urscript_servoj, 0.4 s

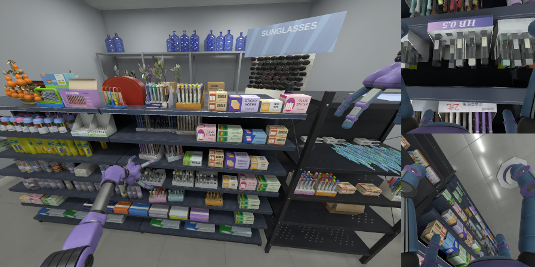R joints 1 131 71 -98 130 29, 432 -662 1404, 0 0 -100, 0 100 0, 195, tips 0 -110 179, 109 0 179, 0 109 179, -109 0 179. L joints 45 8 47 52 -55 -71, 918 266 902, 73 -32 -60, -11 82 -57, 195, tips 0 130 164, 130 0 165, 0 -130 165, -131 0 165. Camera 111 -15 1562, 89 -15 -43, -16 -99 0
servoj([0.0177, 2.2809, 1.2420, -1.7084, 2.2614, 0.5009]) # right
rq_move(0) # right
set_thumb([0.000, -0.110, 0.179]) # right
set_index([0.109, 0.000, 0.179]) # right
set_middle([0.000, 0.109, 0.179]) # right
set_ring([-0.109, 0.000, 0.179]) # right
servoj([0.7895, 0.1385, 0.8150, 0.9024, -0.9654, -1.2349]) # left
rq_move(0) # left
set_thumb([0.000, 0.130, 0.164]) # left
set_index([0.130, 0.000, 0.165]) # left
set_middle([0.000, -0.130, 0.165]) # left
set_ring([-0.131, 0.000, 0.165]) # left

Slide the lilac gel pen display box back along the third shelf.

servoj([0.0185, 2.2804, 1.2422, -1.7086, 2.2617, 0.5009]) # right
servoj([0.8405, 0.1242, 0.7261, 0.8934, -0.9256, -1.2722]) # left
rq_move(1) # left
set_index([0.131, 0.000, 0.165]) # left
set_ring([-0.131, -0.001, 0.165]) # left
